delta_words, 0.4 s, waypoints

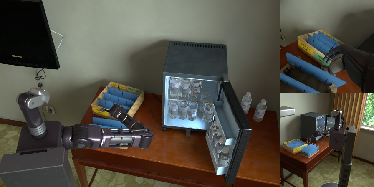R -213 1270 1251, -29 94 16, 27 -8 96, 12, tips 13 27 104, 20 52 105, 5 52 105, -8 33 56, -18 33 50. Base. Camera 1425, -2 66 75, 100 3 0

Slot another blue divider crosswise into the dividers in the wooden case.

R down 59 near 3 close 1t500500500i500499500r500500500l500500500 B500500500
